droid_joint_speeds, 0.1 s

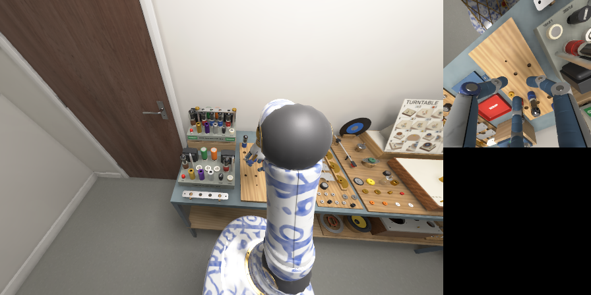R joints -36 19 -40 117 16 49 -38, 446 9 1024, 0 0 -100, 91 42 0, 38, tips 0 -27 146, 23 13 147, -24 13 147. Torso joints 590. Base. Head 3 48. Camera 19 155 1613, 67 4 -74, 5 -100 0

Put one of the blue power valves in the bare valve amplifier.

[0.47, 0.40, 0.24, -0.58, 0.11, 0.19, -0.82, 0.73, 0.000, 0.000, 0.000, 0.000, 0.000, 0.000, 0.000, 0.000, 0.000, 0.000, 0.000, 0.000, 0.00, 0.00, 0.00]
